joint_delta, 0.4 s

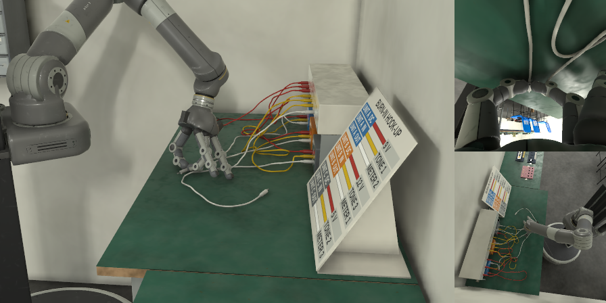R joints -41 52 -65 122 17 64 7, 399 -149 7, -36 -20 -91, 35 -93 7, 3, tips 0 -15 158, 30 125 157, 0 11 160, -30 125 157. Torso joints 676. Base. Camera -121 -1391 560, 43 83 -35, 89 -46 0

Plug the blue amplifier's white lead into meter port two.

R497498495494491509503498t500503498i500490507m500490496r500495504 B500500500
